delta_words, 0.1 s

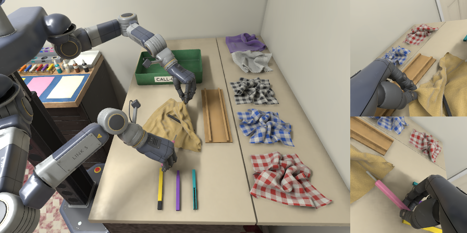R -76 601 417, 1 100 8, 99 0 -16, 5, tips 17 37 125, 20 59 126, 4 56 126, -13 51 121, -28 53 109. L 5 552 667, 8 96 -25, -85 20 49, 0, tips 17 -40 125, 23 -53 127, 8 -50 126, -12 -47 122, -27 -49 109. Base. Camera 641, -5 70 72, 100 7 0

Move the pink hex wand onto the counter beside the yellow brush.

R left 15 up 2 near 25 tipnear 1 ccw 3 close 5t499524490i499485494m500492496r501498499l500500500 L right 0 open 1t504460477i496526487m497511494r500499499l500500500
